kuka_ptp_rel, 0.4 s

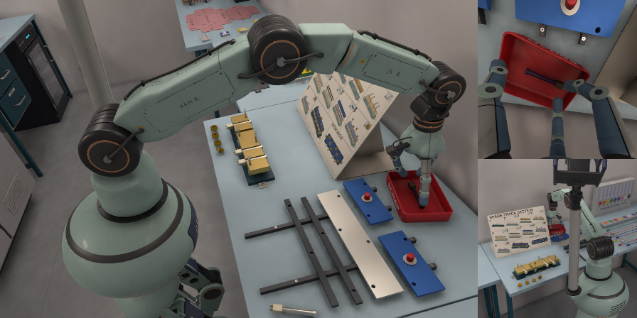R joints 7 57 55 1 63 -79, 656 -83 60, 0 0 -100, 33 95 0, 72, tips 0 -90 143, 18 10 146, -18 11 147. Torso joints 308. Base. Camera 179 -620 677, 7 77 -63, 97 -20 -13

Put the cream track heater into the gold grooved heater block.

PTP_REL {A1 1.50, A2 -4.70, A3 8.68, A4 0.21, A5 -4.03, A6 9.69}
GRIP(72.1)
